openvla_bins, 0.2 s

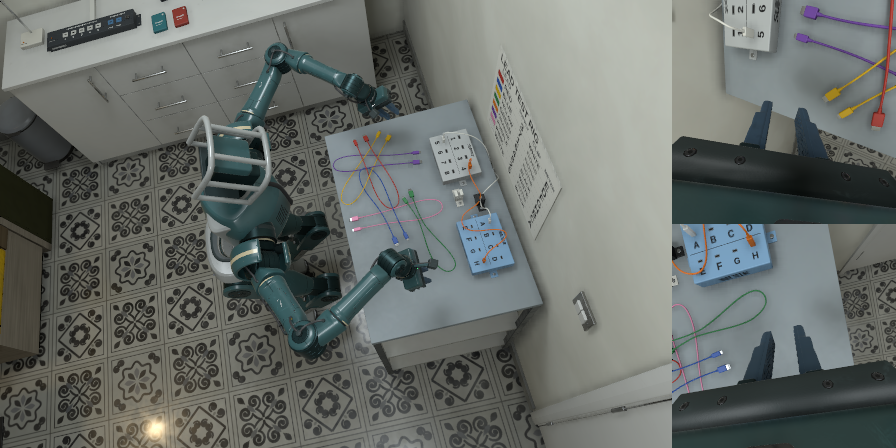R 264 152 1574, 56 23 80, 19 90 -40, 25. L 192 -383 1842, 67 29 69, -74 33 58, 29. Base. Camera 1699, -16 -38 -91

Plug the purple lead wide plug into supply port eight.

128 128 128 128 128 128 58 134 138 126 154 143 155 68 128 128 128
